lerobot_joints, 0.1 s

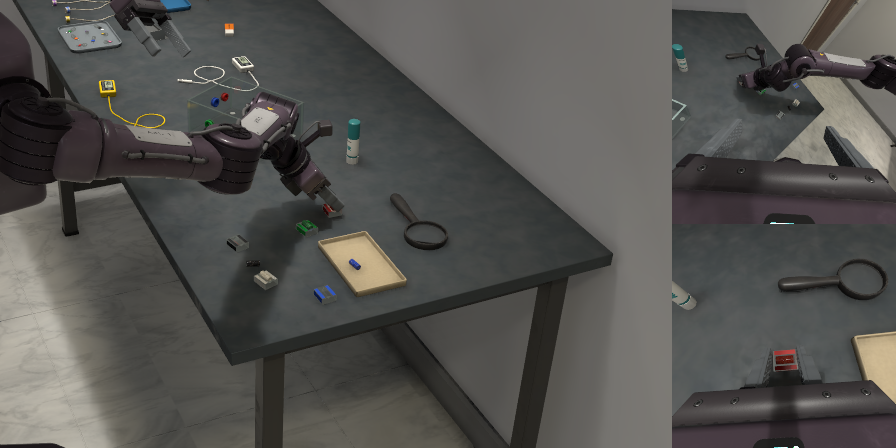R joints 72 11 -89 56 -48 -44 -49, 710 -67 29, 62 -14 -77, -21 -98 0, 31. L joints 64 71 -44 113 -65 29 -84, 485 158 309, 20 -78 -60, -77 -50 39, 110. Torso joints 711. Camera -399 -1550 1172, 51 67 -54, 81 -58 4
{"right_j1.pos": 72.1, "right_j2.pos": 11.1, "right_j3.pos": -89.5, "right_j4.pos": 56.4, "right_j5.pos": -48.0, "right_j6.pos": -43.7, "right_j7.pos": -48.7, "right_grip.pos": 28, "left_j1.pos": 64.1, "left_j2.pos": 70.6, "left_j3.pos": -43.8, "left_j4.pos": 113.2, "left_j5.pos": -65.4, "left_j6.pos": 28.5, "left_j7.pos": -84.4, "left_grip.pos": 100, "t1.pos": 710.7}

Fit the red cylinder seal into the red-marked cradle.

{"right_j1.pos": 72.3, "right_j2.pos": 11.3, "right_j3.pos": -89.2, "right_j4.pos": 56.7, "right_j5.pos": -48.5, "right_j6.pos": -43.8, "right_j7.pos": -48.5, "right_grip.pos": 35, "left_j1.pos": 64.0, "left_j2.pos": 70.6, "left_j3.pos": -43.8, "left_j4.pos": 113.2, "left_j5.pos": -65.4, "left_j6.pos": 28.5, "left_j7.pos": -84.4, "left_grip.pos": 100, "t1.pos": 710.8}
